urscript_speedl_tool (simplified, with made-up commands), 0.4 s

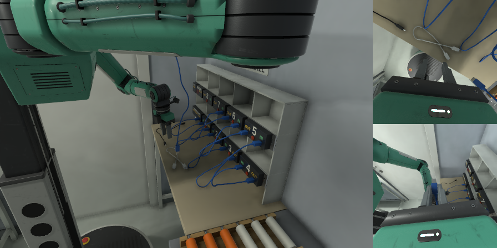R -46 61 790, -37 42 83, 92 0 40, 15. L -90 449 862, 10 99 5, 62 -2 -78, 38. Base. Camera 605, 0 42 91, 100 -1 0

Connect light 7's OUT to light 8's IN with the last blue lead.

right: speedl(in_tool([0.000, 0.000, 0.000, 0.00, 0.00, 0.00]), a=5)
right: rq_move(255)
left: speedl(in_tool([0.000, 0.003, -0.018, 0.01, -0.43, -0.54]), a=5)
left: rq_move(167)
set_base([0.000, 0.000, 0.000])
